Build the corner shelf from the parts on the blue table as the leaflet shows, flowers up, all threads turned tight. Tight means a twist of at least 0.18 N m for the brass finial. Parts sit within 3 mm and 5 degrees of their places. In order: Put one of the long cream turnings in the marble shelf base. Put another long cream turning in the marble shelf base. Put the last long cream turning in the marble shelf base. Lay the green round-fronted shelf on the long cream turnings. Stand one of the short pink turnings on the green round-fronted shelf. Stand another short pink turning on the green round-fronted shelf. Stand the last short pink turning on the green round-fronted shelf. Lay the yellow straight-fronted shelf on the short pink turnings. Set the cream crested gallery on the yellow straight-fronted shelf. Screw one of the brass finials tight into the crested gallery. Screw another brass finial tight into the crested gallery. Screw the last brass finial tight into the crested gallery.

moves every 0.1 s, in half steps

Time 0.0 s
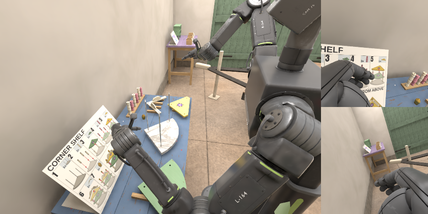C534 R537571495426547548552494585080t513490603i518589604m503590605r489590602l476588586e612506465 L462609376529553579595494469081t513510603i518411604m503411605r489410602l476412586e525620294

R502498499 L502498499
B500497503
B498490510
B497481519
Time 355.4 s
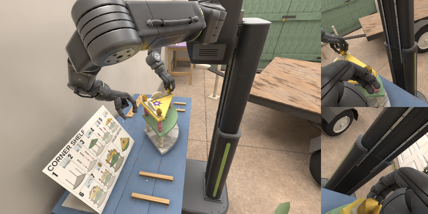C534 R508612466500600501576501434021t512522604i520555605m505556605r491534548l482534544e505529538 L466590374535591475441501419040t513487604i520435606m506434605r492466556l482467550e479511324

R503498501498600501500
R502498499498556501500t502508498i500496499m500495499
R502498499498504501500t501503500i500498500m500498500l500499500
R500498500500462500500t500499500i500501500m500500499r500499501l500499501
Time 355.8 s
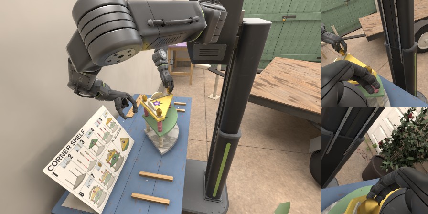C534 R508612466500600500542500409021t512522604i520556605m505557605r492535548l482534543e515530546 L467590374535591475441500419040t513487604i520435606m506434605r492466556l482467550e479511324

R500500500500422500500t500499500m500501500
R503500501500394500500t500498500i500502500m500502500e422500439
R503500501500378500500t500497500i500502500m500502500
R502498499500374500500m500502500
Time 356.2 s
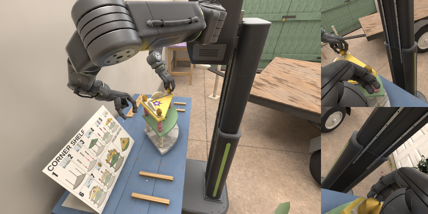C534 R508612466500600500582500443026t512520604i520558605m505559605r492534549l482534544e504530537 L466590374535591475441500419040t513487604i520435606m506434605r492466556l482467550e479511324

R502498499500372500500e415496403
R502498499502372499500m500501500r500500502l501500501
R502498499502370499500t500499500i500501500r500499502l501499503e417470379
R502498499502370499500r500500505e418450360
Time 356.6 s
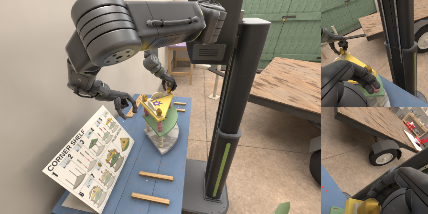C534 R508612465500600499599500515029t512518604i520560605m505561605r492534550l482533545e490529521 L466590374535591475441500419040t513487604i520435606m506434605r492466556l482467550e479511324

R501498502502370499500i500501500l500500504e432448361
R501498504502370499500r500500502
R503498501502372499500r500500502l500500502e465470376
R503498503501376502500t500503500i500497500m500497500r500500502l500500502e479488401
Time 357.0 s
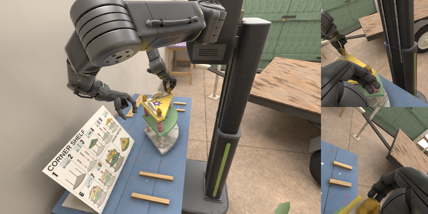C534 R508612465501600500562500579030t512518604i520561605m505561605r492533554l482533549e480522499 L466590374535591475441501419040t513487604i520435606m506434605r492466556l482467550e479511324

R503500503501406502500t500505500i500495500m500495500
R501500502501440502500m500495500
R501500502500470500500t500499500i500495500m500495500
Rt500501500i500499500m500499500
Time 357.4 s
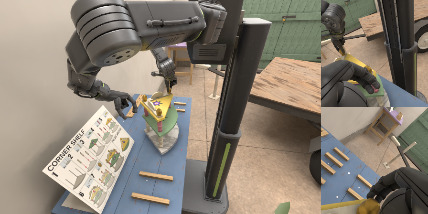C534 R508612465500600500522500597023t513520605i520556605m505556606r492534555l482533550e479521490 L466590374535591475441501419040t513487604i520435606m506434605r492466556l482467550e479511325

Rt501506499i499498499m500498499r500500499l500500499
Rt501512498i499497499m500496498r500500498l500500498
Rt501513497i499495499m500495498l501500498
Rr500500497l501501498
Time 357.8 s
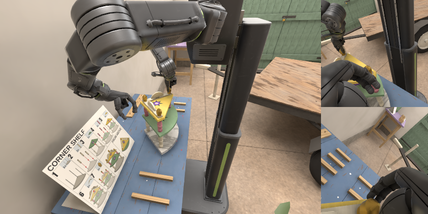C534 R508612465500600500520500598021t513522605i520556605m505556605r492534554l482533549e479521490 L466590374535591475441501419040t513487604i520435606m506434605r492466556l482467550e479511324

R503500503501526502500t501512497i499494499m500493498l501501498e501496508
R503500503501570502500r500500498e503488531
R503500501500608500500r500500498l500500498
R503500501500630500500
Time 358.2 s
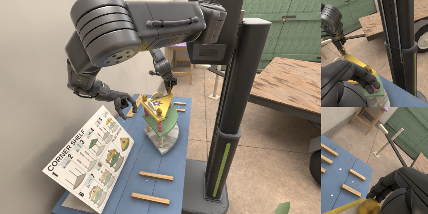C534 R508612465500600501550500587021t512522604i520555606m505556606r492534551l482534546e479520494 L466590374535591476441501419040t513487604i520435606m506434605r492466556l482467550e479511324

R503500501498638501500i499494498r500500498l500500498
R503500501498640501500
R503500501498642501500r500501498l500500498e563528635
R503500501500642500500e582540640
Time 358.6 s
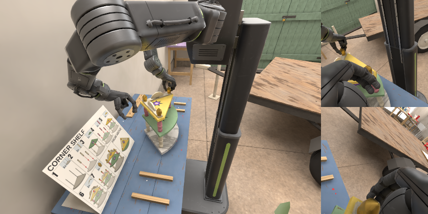C534 R508612465500600500597500522021t513522604i520555605m505556606r492534549l482534544e486523515 L466590374535591475441501419040t513487604i520435606m506434605r492466556l482467550e479511324

R503500501500642500500
R503500501500640500500
R503500501498640501500r500501499l500501499e609520611
R501500502498640501500
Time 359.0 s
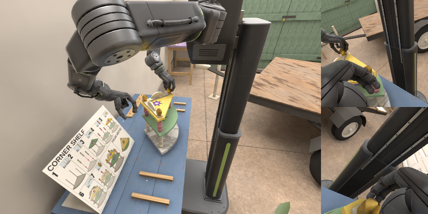C534 R508612466500600501587501451021t512522604i520555605m505556605r492535548l482534543e502528536 L466590374535591475441501419040t513487604i520435606m506434605r492466556l482467550e479511324

R501498502498618501500
R503498501498580501500
R502498499498528501500t501506499i500497500m500496499
R500500500498482501500t501500500i500499500m500499500
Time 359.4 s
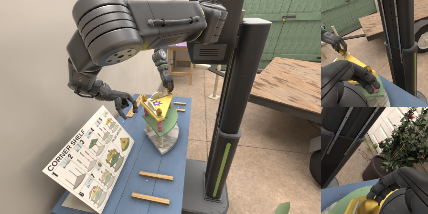C534 R508612466500600500541500409021t512522604i520556605m505556606r492535547l482535543e514529546 L467590374535591475441500419040t513487604i520435606m506434605r492466556l482467550e479511324

R500500500500440500500t500499500i500501500m500501500
R503500501500406500500t500498500i500501500m500501500
R503500501500386500500t499497500i500502500m500502500
R503498501500376500500t500497500i500502500m500502500e414504417
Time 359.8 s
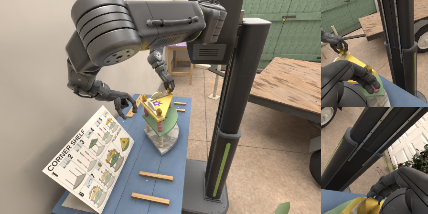C534 R508612466500600500571500429025t513521605i520558606m505558606r492535547l482535543e506530539 L466590374535591475441501419040t513487604i520435606m506434605r492466556l482467550e479511324

R502498499500372500500t500497500i499503499m500503499
R502498499502370499500e416494399
R502498499502370499500r500499502l500500502e419482389
R502498499502370499500i500501500r500499505l500499503e419464372
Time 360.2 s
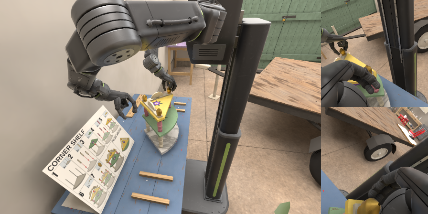C534 R508612466500600500600500506031t513518605i520561605m505561605r492535548l482535543e492529523 L466590374535591475441500419040t513487604i520435606m506434605r492466556l482467550e479511324

R502498499502372499500l500498505e425450361
R503498501502372499500l500499503e441454368
R501498502501372502500r500500502l500500503e458464375
R501500504501370502500
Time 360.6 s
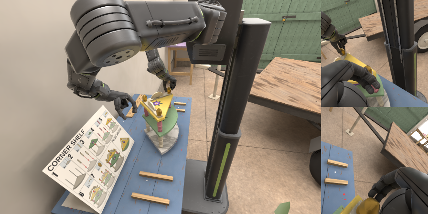C534 R508612465500600500569500572031t513517605i520561605m505561605r492534552l482533547e481522502 L466590374535591475441501419040t513487604i520435606m506434605r492466556l482467550e479511324

R503500503501388502500t500505500i500496500m500495500r500499503l501500503e483492419
R503500503502422499500
R503500501502456499500t500505500i500496500m500495500
Rt499500500i500496500m500495500
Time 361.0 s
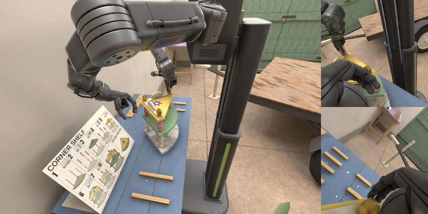C534 R508612465501600500524500597024t513521605i520558605m505557605r492533555l482533550e479521491 L466590374535591475441501419040t513487604i520435606m506434605r492466556l482467550e479511324

Ri500496500m500501500
Rm500501500
Rt500506499i500500499m500498499l500500499
Rt501511497i500498499m500494498r500500498l500500498
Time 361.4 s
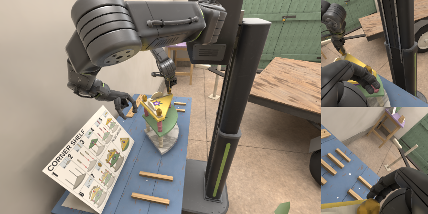C534 R508612465501600501521499598023t513521605i520556605m505557605r492533555l482533550e479521490 L466590374535591475441501419040t513487604i520435606m506434605r492466556l482467550e479511324

R503498501498508501500t501508499i500499500m500496499
R503498503500546500500t501507499i499498500m500496499r500500497l500500498e502488516
R503498503501590502500t500507498i499496499l500500498e505486549
R503500501501622502500t501509498m499495498r500500498
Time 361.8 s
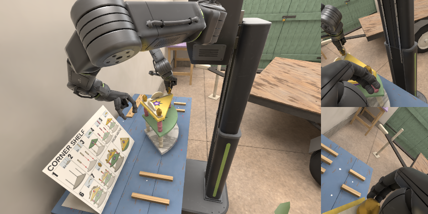C534 R508612465500600501550499587022t512522604i520556605m506557605r492533552l482533547e479520493 L466590374535591476441501419040t513487604i520435606m506434605r492466556l482467550e479511324

R503500501498636501500t501510497m499494498r500500498l500500498
R503500503498640501500t502511497i500496499r500500498
R503498503498640501500t501512497i499495499m500493498r500500498l501501498
R503498501500640500500r500500498e572536638
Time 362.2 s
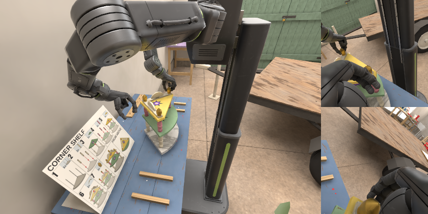C534 R508612465500600500597500522021t513522604i520556605m505556605r492533550l482534545e485523512 L466590374535591475441501419040t513487604i520435606m506434605r492466556l482467550e479511324

R503498501500640500500l500501498e589542638
R503500501500640500500r499501498
R503500501498640501500t501510498i500496499m500494498l500500498
R503500501498640501500t501511498i500496499l500501499e613520605
